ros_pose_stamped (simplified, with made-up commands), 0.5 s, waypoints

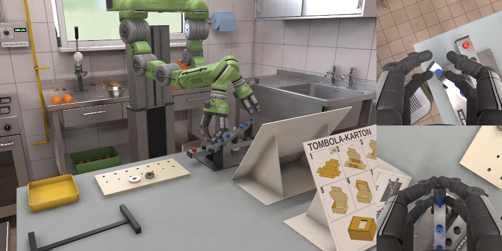R 648 -225 148, 11 -29 -95, -94 -34 -1, 0, tips 18 -8 146, 18 5 146, -18 14 146, -18 -13 147. L 529 173 159, 29 41 -87, 82 -57 0, 21, tips 18 18 146, 18 -19 147, -18 -18 147, -18 18 147. Base. Camera 1433 -992 554, -73 61 -31, 64 77 -1
right_pose: {position: {x: 0.6480, y: -0.2250, z: 0.1477}, orientation: {x: 0.807, y: -0.569, z: 0.129, w: 0.088}}
right_gripper: {position: 0.0000}
right_thumb: {thumb_x: 0.0181, thumb_y: -0.0078, thumb_z: 0.1464}
right_index: {index_x: 0.0184, index_y: 0.0050, index_z: 0.1463}
right_middle: {middle_x: -0.0184, middle_y: 0.0142, middle_z: 0.1462}
right_ring: {ring_x: -0.0184, ring_y: -0.0132, ring_z: 0.1466}
left_pose: {position: {x: 0.5287, y: 0.1727, z: 0.1590}, orientation: {x: -0.856, y: -0.447, z: -0.230, w: 0.120}}
left_gripper: {position: 0.0207}
left_thumb: {thumb_x: 0.0184, thumb_y: 0.0182, thumb_z: 0.1464}
left_index: {index_x: 0.0184, index_y: -0.0185, index_z: 0.1468}
left_middle: {middle_x: -0.0184, middle_y: -0.0183, middle_z: 0.1466}
left_ring: {ring_x: -0.0184, ring_y: 0.0179, ring_z: 0.1470}
base: {forward: 0.0000, left: 0.0000, turn_left: 0.000}

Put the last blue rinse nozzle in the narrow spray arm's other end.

right_pose: {position: {x: 0.5970, y: -0.2575, z: 0.1508}, orientation: {x: 0.769, y: -0.572, z: 0.231, w: 0.170}}
right_thumb: {thumb_x: 0.0181, thumb_y: -0.0052, thumb_z: 0.1452}
right_index: {index_x: 0.0184, index_y: 0.0011, index_z: 0.1444}
right_middle: {middle_x: -0.0184, middle_y: 0.0096, middle_z: 0.1446}
right_ring: {ring_x: -0.0184, ring_y: -0.0084, ring_z: 0.1449}
left_pose: {position: {x: 0.5289, y: 0.1727, z: 0.1589}, orientation: {x: -0.856, y: -0.447, z: -0.230, w: 0.120}}
left_gripper: {position: 0.0209}
left_index: {index_x: 0.0184, index_y: -0.0180, index_z: 0.1467}
left_middle: {middle_x: -0.0184, middle_y: -0.0184, middle_z: 0.1466}
left_ring: {ring_x: -0.0184, ring_y: 0.0180, ring_z: 0.1470}
base: {forward: 0.0001, left: 0.0001, turn_left: 0.000}
